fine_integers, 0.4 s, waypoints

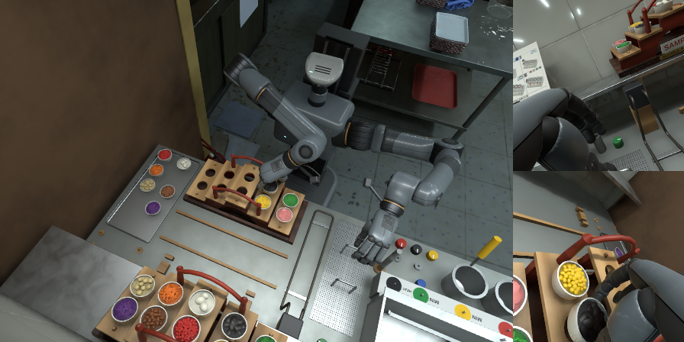R 456 8 924, -11 -15 -98, 72 -69 2, 33, tips 16 11 123, 26 77 125, 6 44 65, -13 42 58. L 551 345 980, 44 -19 -88, -89 -21 -41, 36, tips 17 -20 124, 26 -73 125, 6 -73 125, -15 -73 121. Base. Camera 980 220 1869, -49 -25 -84, -49 87 3
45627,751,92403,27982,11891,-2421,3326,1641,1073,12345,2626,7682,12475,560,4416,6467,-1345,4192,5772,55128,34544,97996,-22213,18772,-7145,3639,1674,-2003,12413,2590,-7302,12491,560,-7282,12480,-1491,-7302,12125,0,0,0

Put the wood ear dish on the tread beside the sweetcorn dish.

45407,696,91140,27973,11889,-2476,1823,1671,1651,12295,2535,7079,12403,560,4418,6459,-1332,4196,5764,55126,34563,97991,-22215,18771,-7147,3628,1682,-2012,12414,2562,-7352,12488,560,-7288,12476,-1509,-7275,12143,1,5,1
